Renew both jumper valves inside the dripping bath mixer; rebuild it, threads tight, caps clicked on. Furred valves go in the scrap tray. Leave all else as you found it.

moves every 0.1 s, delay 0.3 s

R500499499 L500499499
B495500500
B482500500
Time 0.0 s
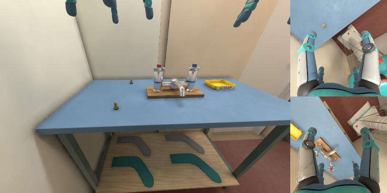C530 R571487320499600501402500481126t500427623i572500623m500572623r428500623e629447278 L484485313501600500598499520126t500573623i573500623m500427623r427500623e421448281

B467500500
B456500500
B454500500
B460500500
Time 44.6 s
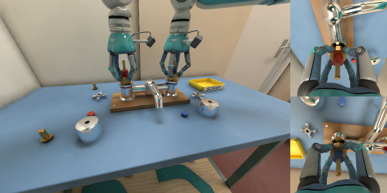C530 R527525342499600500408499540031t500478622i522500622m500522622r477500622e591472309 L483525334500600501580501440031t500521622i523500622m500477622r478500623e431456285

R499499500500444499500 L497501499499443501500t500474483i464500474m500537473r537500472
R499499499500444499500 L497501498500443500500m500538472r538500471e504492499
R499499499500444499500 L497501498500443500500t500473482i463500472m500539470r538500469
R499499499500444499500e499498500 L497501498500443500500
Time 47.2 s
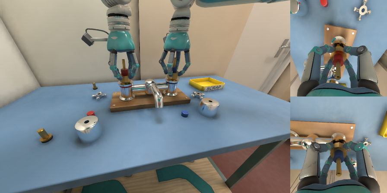C530 R527524342500600500585500447039t500473623i525500622m500525622r474500622e591471309 L482523334501600500413501549040t500528622i526500622m500474622r475500622e440444281

R500498499501556500500 L501498499500556500500i499500500
R500499499500556500500 L501498499500556500500
R500498499500556500500i499500500 L500498500500555500500
R500498499501556500500e500498500 L500499499499555500500
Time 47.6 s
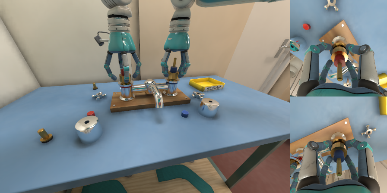C530 R527524342500600500545500411051t500468623i532500623m500532623r468500623e591470309 L482524334500600500475500597052t500533623i532500623m500467623r465500623e437447283

R500499499501555500500 L500498499499556499500
R500499499501555500500 L501499499500556499500
R501499499500556500500 L500499499500555500500
R500498499500556500500e500498500 L500499499500555500500
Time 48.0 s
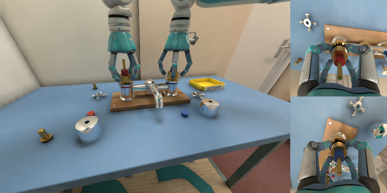C530 R527524342500600500464500407051t500468623i532500623m500532623r468500623e591471309 L482524334500600500555500584050t500532623i532500623m500468623r468500623e435451284

R500498499500556500500 L501498500500556499500
R500498499500556499500 L501498499499556499500
R501499499500556499500 L500499499500556500500
R500499499501555500500 L500499499500556500500e499502500
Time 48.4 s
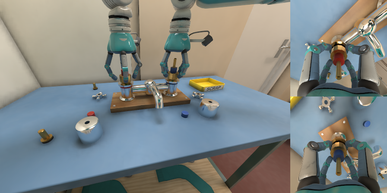C530 R527525342500600500407500463051t500468623i531500623m500532623r468500623e591471309 L482524334500600500599500517050t500532623i531500623m500469623r468500623e433454284

R500499499501555500500e500498500 L500499499500555500500
R500498499501556500500 L501498499500555500500
R500498499501556500500 L501499499499556500500
R500499499500556500500 L500499499499556500500
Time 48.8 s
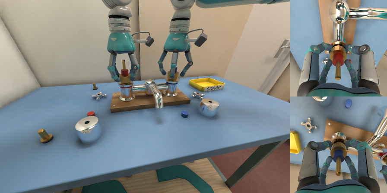C530 R527524342500600500410500543051t500468623i531500623m500532623r468500623e591471309 L482524334500600500579500438050t500532623i531500623m500469623r468500623e431456285

R500499499500556500500 L500498499500556499500
R500499499501555500500e501498500 L500498499500555499500
R501498499501555500500 L500498499500552500500
R501498499500556500500 L501498499500533500500
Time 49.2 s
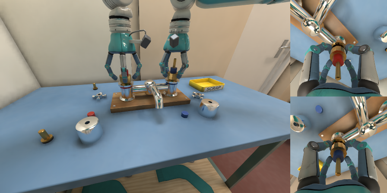C530 R527525342500600500471500596051t500468623i531500623m500532623r468500623e591471309 L482525334500600500508500400050t500532623i531500623m500469623r468500623e431459285

R500498499500552500500 L501498500500512500500
R500499499500533500500 L500499499
hold
R500499499501502500500
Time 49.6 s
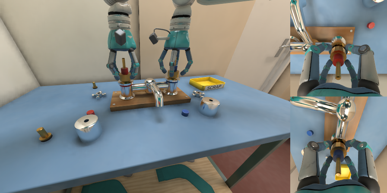C530 R527523342500600500551500586051t500468623i531500623m500532623r468500623e591469309 L483523334500600500442500418050t500532623i531500623m500469623r468500623e430460285

hold
R500498499500500500500
R501498499
Rt500504500i496500500m500496500r504500500 Lt500496500i496500500m500504500r504500500
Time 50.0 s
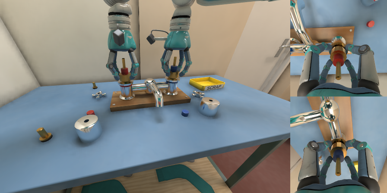C530 R527523342500600500574500568051t500468623i531500623m500532623r468500623e591470309 L482523334500600500441500419050t500532623i531500623m500469623r468500623e430460285

R500499499t500505500i495500500m500495500r505500500 L500499499i495500500m500505500
R500500499t500505500 L500500499t500495500r504500500
Rt500505500i495500500m500495500r505500500 Lt500495500i495500500m500505500r504500500
Rt500505500i495500500m500495500r505500500 Lt500496500i495500500m500505500r504500500
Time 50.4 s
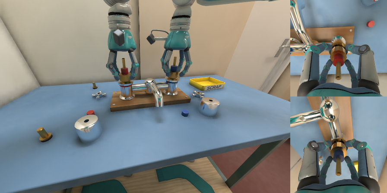C530 R527523342500600500574500568049t500469623i531500623m500532623r468500623e591470309 L482523334500600500441500419049t500531623i531500623m500469623r469500623e430460285

Rt500505500m500495500 Lt500496500i495500500m500502500r504500500
R500498499500496500500t500501500i499500500m500499500r501500500 Lt500496500i499500500m500499500r504500500
R500499499500477500500t500513494i482500492m500482492r518500492 Lt500499500i499500500m500502500r501500500
R500499499500456500500t500524486i467500480m500467480r533500480e499498500 L500499499500496500500t500489495i482500492m500519492r517500493
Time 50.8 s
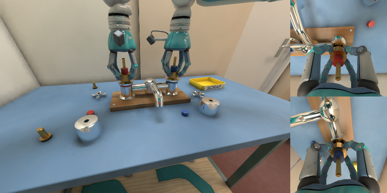C530 R527524342500600500574500568038t500475624i526500623m500526623r474500623e591470309 L482523334500600500441500419037t500525623i525500623m500474623r474500623e430460285

R500498499500446500500t500531480i460500470m500459470r540500470 L501499499500477500500t500478488i467500480m500534480r531500482
R500498499500445500500t500529481m500461471r539500471 L500499499501457501500i467500480m500533480r531500482
R500498499500445500500i462500472r538500472 L500499499501447501500i469500482m500531482
R500498499499444500500t500528482 L500499499500444500500t500477487i466500479m500534479r532500480
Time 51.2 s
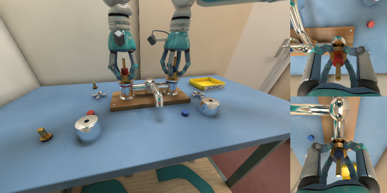C530 R527524342500600500547500588033t500477623i523500622m500524622r477500622e591471309 L482524334500600500443500418035t500523623i524500623m500474623r475500623e430460285

R500498499499444500500 L499499499500444500500t500475485i463500475m500537475r535500476
R500498499499444500500e500497500 L499499499500444500500t500472482i461500470m500540470r538500471
R500498499500444500500 L499499499500444500500m500540471r538500472e503492499
R500498499500444500500 L499499499501444500500
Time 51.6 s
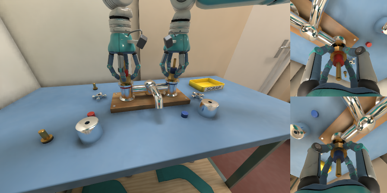C530 R527525342500600500468500595032t500478622i522500622m500523622r477500622e591472309 L483525334500600500511500401032t500522622i522500622m500476622r477500622e431460285

R500498499499444500500 L499499499501444501500r536500474
R500498499499444500500 L499499498500444500500
R500498499500444500500e500497500 L498500498500444500500
R500498499500444500500 L498500498501444500500
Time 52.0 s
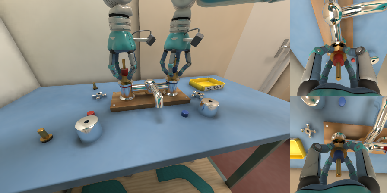C530 R527524342500600500408499540032t500478622i522500622m500523622r477500622e591470309 L483524334500600500581500441031t500521622i522500622m500477622r478500621e432456285

R500498499500444500500 L498500498501444501500
R500498499500444500500 L498500498500444501500
R500498499500444500500 L498500498500444501500
R500498499500445500500 L498500497501444501500
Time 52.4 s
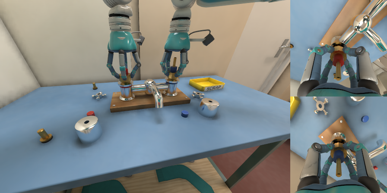C530 R527524342500600500409500459032t500478622i522500622m500523622r477500622e591470309 L483524334500600500598500520031t500522622i522500622m500477622r478500621e433454284

R500498499500445500500e500497500 L498500497501444501500
R500498498500444500500 L498500497500445501500e507490498
R500498498500444500500 L499500497500444501500
R500498499500444500500 L499500497500444502500
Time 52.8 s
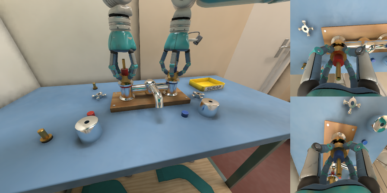C530 R527524342500600500468500405032t500478622i522500622m500523622r477500622e591471309 L483524334501600500552500586031t500522622i522500622m500477622r478500621e435451284

R500498499500444500500 L499500497500444502500
R500498498500448500500 L499500497500444502500
R500498499500467500500 L499500497500445502500
L499500497499448502500
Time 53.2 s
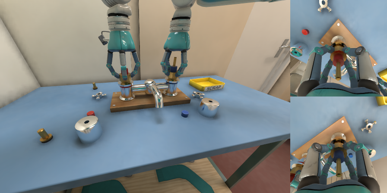C530 R527524342500600500548500412032t500478622i522500622m500523622r477500622e591470309 L483523334501600500472500596031t500522622i522500622m500477622r478500621e437447283

R500498499500498500500 L499500498499467501500
L499500498499488501500
Lm501538472
hold
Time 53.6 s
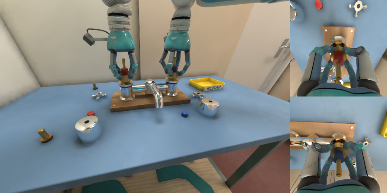C530 R527524342500600500584500446032t500478622i522500622m500523622r477500622e591471309 L483523334501600501411500546031t500522622i522500622m500477622r478500621e440444281

Rt500522488i469500481m500469481r531500481 Lt500478488i468500480m501531481r530500482
Rt500508497i488500496m500488496r512500496 Lt500492496i488500495m500512495r511500495
R500497499t500499500i501500500m500501500r499500500 L499500498t500501500i501500500m500499500r499500500
Rt500498500i502500500m500502500r498500500 Lt500502500i502500500m500498500r498500500
Rt500497500i503500500m500503500r497500500 L499500498500504501500t500503500i503500500m500496500r496500500
Rt500497500i503500500m500503500r497500500 L499500498500523501500t500504500i504500500m500495501r495500501
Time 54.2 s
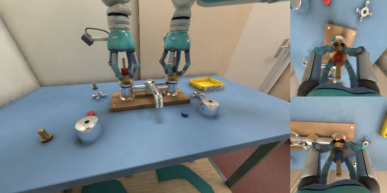C530 R527524342500600500584500446032t500478622i523500622m500523622r477500622e591471309 L483523334501600500407501536031t500522622i523500622m500478622r478500622e440443281

R500498499500504500500t500494500i506500500m500505500r495500500 L500500498500544501500t500507500i506500500m500493500r491500501
R500498499500523500500m500505500r495500500e500496500 L500499499499554500500t500506501m500493501r491500502
R500498499500543500500 L500498499499555500500i504500500r492500501
R500498499500553499500 L500498499500555500500m500498501r497500501
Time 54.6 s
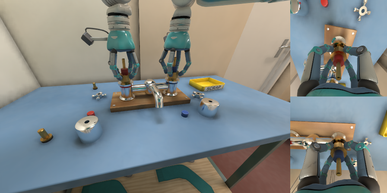C530 R527524342500600500584500446039t500474622i526500623m500527623r474500622e591471309 L482523334500600500412500548038t500525622i526500623m500473622r475500621e440444282

R501500498500555499500t500499501 L501499499500555499500r501500500
R500499499501555500500r499500501 L501498499500555499500m500501500
R500499499501555500500 L500498499500555500500
R500498499501555500500e500499500 L500498499500556500500
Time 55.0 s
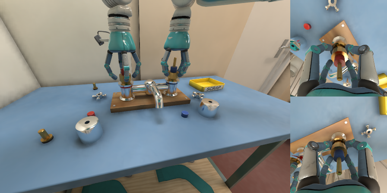C530 R527524342500600500545500411049t500469623i531500623m500531623r469500623e591470309 L482524334500600500475500597050t500531623i531500623m500467623r466500623e437448283

R500499499500555500500 L500499499499555500500
R500498499500555500500 L500499499499555499500
R500499499500555500500e500498500 L501499499500555499500
R500499499501555499500 L501498500500555499500
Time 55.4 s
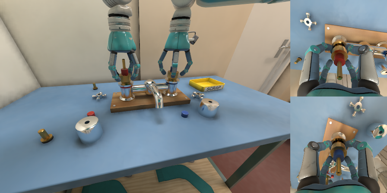C530 R527524342500600500466500406050t500468623i531500623m500531623r468500623e591471309 L482524334500600500554500584050t500531623i531500623m500468623r468500623e434451284

R501498499501555499500 L500498499500555500500
R501498499500555500500 L500499499500555500500e498504500
R500499499500556500500e500499500 L500498499500555500500
R500498499501556500500 L501498499500556500500
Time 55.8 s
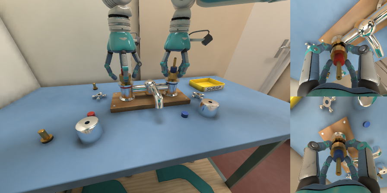C530 R527524342500600500408500461050t500468623i531500623m500531623r468500623e591470309 L482524334500600500598500518050t500531623i531500623m500468623r468500623e432455284

R500497499501555500500 L501498499500556499500
R500499499500555500500 L501500499499555500500
R500499500500555500500 L500499499499555500500
R500499499501555500500e500498500 L500498499500555500500
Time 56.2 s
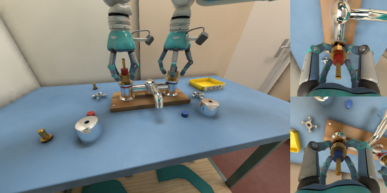C530 R527524342500600500409500541050t500468623i531500623m500531623r468500623e591470309 L482523334500600500580500440050t500531623i531500623m500468623r468500623e432456285

R500499498501555500500 L500498499500555499500
R500498499501555500500 L500499499500555500500
R501499499500555500500 L500499499500551500500
R500498499500555500500e500499500 L501499499500533500500
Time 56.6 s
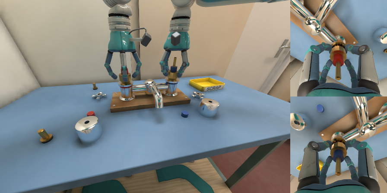C530 R527524342500600500468500595050t500468623i531500623m500531623r468500623e591470309 L482524334500600500511500401050t500531623i531500623m500468623r468500623e431459285

R500498499501552500500
R500498499501533500500
R501499499500512500500 L500498499
L500498499500500500500
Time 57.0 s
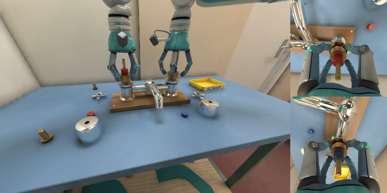C530 R527524342500600500547500588050t500468623i531500623m500531623r468500623e591470309 L482524334500600500446500416050t500531623i531500623m500468623r468500623e430461285

hold
Rt500505500i497500501m500497501r505500500 Lt500496500i497500500m500504500r504500500
R500499499t500506500i496500501m500496501r506500500 L500499499t500495500i496500500m500505500r505500500
R500500499m500496500 L500500499t500495500m500505500
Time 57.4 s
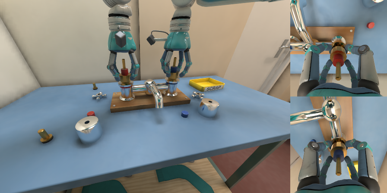C530 R527524342500600500571500571050t500468623i531500623m500531623r468500623e591470309 L482524334500600500444500417050t500531623i531500623m500468623r468500623e430461285

Rt500506500i495500500m500494500r506500500 Lt500495500i496500500m500505500r505500500
Rt500506500i494500500m500494500r506500500 Lt500495500i496500500m500505500r505500500
Rt500501500i494500500r506500500 Lt500495500i496500500m500501500r505500500
R500498499500496500500t500507497i491500497m500491497r509500497 Lt500500499i498500500r505500500
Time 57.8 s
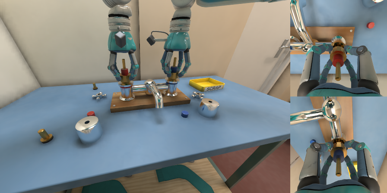C530 R527524342500600500570500571041t500474624i528500624m500528623r473500623e591470309 L482524334500600500444500417040t500526623i528500623m500472623r472500623e430461285

R500499500500478500500t500519490i474500486m500474486r526500486 Lt500488495i484500494m500518493r516500493
R500499499500458500500t500530482i462500473m500461473r539500472 L501499499500496500500t500477487i469500482m500534480r531500481
R500498499500448500500t500532479i459500469m500459469r542500467 L501499499500478500500t500469480i459500469m500543468r541500468
R500498499500446500500t500528483i463500474m500462474r538500472e500496500 L500498499500458500500i461500471m500541470r539500470
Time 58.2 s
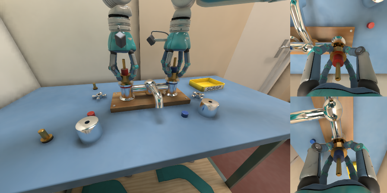C530 R527524342500600500566500575037t500475624i525500624m500525624r475500624e591470309 L482524334500600500444500417038t500524623i526500623m500473624r475500624e430461285

R500498499499446500500t500522488i470500482m500469482r531500481 L500498499500448500500t500471481
R500497499499446500500i470500483m500470483 L500498499500446500500i462500472r538500472
R500498499499446500500 L500498499500446500500t500472482e504493500
R500498499500446501500m500470482 L499498499501446501500
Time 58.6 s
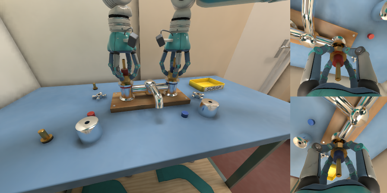C530 R527525342500600500496500600033t500477622i523500622m500524622r477500623e591470309 L482524334500600500483500401032t500521622i523500622m500476622r478500622e430460285

R500498499500446501500 L499498499501446501500
R500498499500446500500e500498500 L499499499500446500500
R499498499500446499500 L498499499500446500500
R500498499499446500500 L498499499500446500500
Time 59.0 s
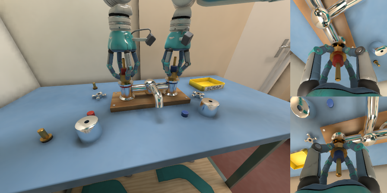C530 R527524342499600500426499567033t500477622i524500622m500524622r477500623e591470309 L483523334500600500559500419032t500522622i524500622m500476622r478500622e431457285

R500498499499446500500 L498499499500446501500
R500498499500446500500 L498499499500445501500
R500498498500446500500e500497500 L498499498501445501500
R500498498500446500500 L498499498501446501500
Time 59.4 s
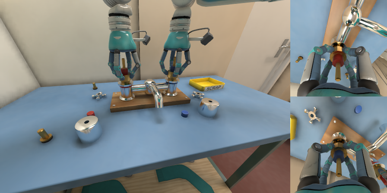C530 R527524342500600500400500493033t500477622i524500623m500524622r477500623e591470309 L483523334501600500599499486032t500522622i524500622m500476622r478500622e432455284

R500498498499445500500t500523487i468500480m500468480r533500479 L497499498500446501500
R500498498499446500500t500523488i469500482m500469482r532500481 L497499498500446501500e505490497
R500498498500446500500i468500480m500468480r533500479 L498499497500446501500
R500498498500446500500t500526485i465500477m500465477r536500476 L498499497500446501500
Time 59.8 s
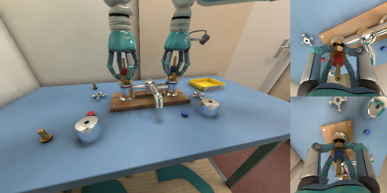C530 R527524342499600500436500423033t500477622i523500623m500524622r477500623e591470309 L483523334500600500579500562032t500522622i523500622m500476622r478500622e433453284

R500498498500446500500t500529482i462500472m500462472r539500471 L498499497500446501500
R500498499500446500500t500530481i461500470m500460470r540500469e500497500 L498499497500446501500
R500498499500446500500t500525486i466500478m500466478r535500477 L498499497500446501500
R500497499500449500500i467500479m500466479r534500478 L498499497500446501500
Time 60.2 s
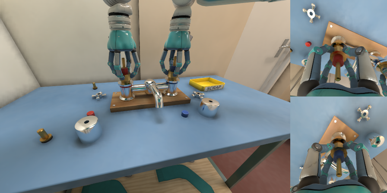C530 R527523342500600500511500401033t500477622i523500622m500524622r477500623e591470309 L483523334501600500510500599032t500522622i523500622m500476622r478500622e436449283

R500495498500468500500t500527484i464500475m500463475r537500474 L498499497500445501500
R500493499500488500500t500530481i461500471m500460470r540500469 L499499497500449501500
R500493499t500528484i463500475m500463474r538500473 L499496497499468501500
Rt500525486i466500479m500466478r535500477 L499494497
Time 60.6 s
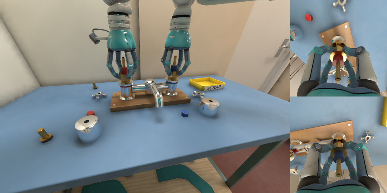C530 R527523342500600500575500434033t500477622i523500622m500524622r477500623e591470309 L483523334500600501435500576032t500522622i523500622m500476622r478500622e438446282

Rt500522489i470500483m500470483r531500482
hold
L500497499
hold
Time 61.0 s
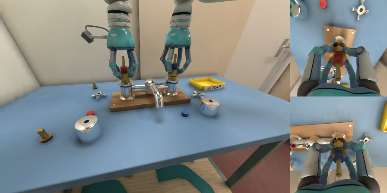C530 R527522342500600500578500438033t500477622i523500622m500524622r477500623e591469309 L482522334500600500411500546032t500522622i523500622m500476622r478500622e440443281

hold
hold
R500488499 L500488499
R500477499500501500500 L500477500501499500500
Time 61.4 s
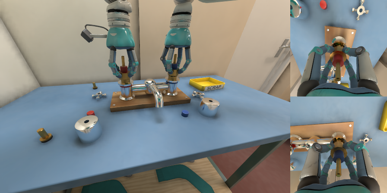C530 R527522342500600500578500438033t500477623i524500622m500524622r477500623e591469309 L482522334500600499411500547032t500522622i523500622m500476622r478500622e440443281

R501466500500505500500t500524487i468500480m499468480r533500479 L500466499501495500500
R502462502500509499500t500526485i465500477m499465477r536500475 L497462498500491500500
R509470515500511499500t500529482i462500473m499462473r539500471 L483473495500489500500
R515484528500511500500t500530481i461500471m499460471r540500469 L468490492500489500500
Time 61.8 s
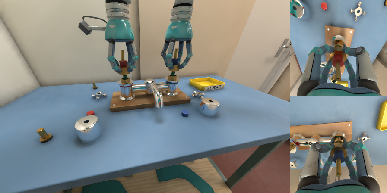C530 R527516342499600500577500437033t500477623i523500622m500524622r477500623e591467309 L482516334500600500411500545032t500522622i523500622m500476622r478500622e440441280

R518500535500511500500 L461508491500489500500e472487494
R519512535501511500500 L461519491500489500500
R519520533501511500500 L463525490500489500500
R517524530501511500500 L464528490500489500500
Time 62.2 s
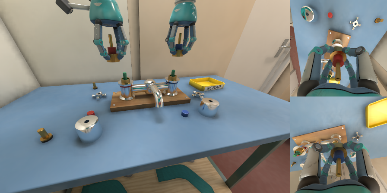C530 R532506351500600499566500425033t500478622i523500622m500523622r477500623e590462309 L473508332500600500405500531032t500521622i523500622m500476622r478500622e433433277

R514528526501511500500 L464530491500489500500
R513532523501511500500 L465530491500489500500
R511535518501511500500e489516503 L467530491500489500500
R508537513501511499500e488518502 L468529492500489500500
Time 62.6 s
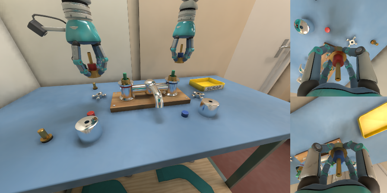C530 R540516365500600500553500415032t500478622i523500622m500523622r477500623e587466310 L457520329500600500401500514032t500521622i523500622m500476622r478500622e422432276

R504533508501511500500e490517501 L473526493500489500500e481516501
R502526503500510500500e494513500 L480519495500490500500e484514501
R501514500500507500500 L489510496500493501500e493508501
Le499501500
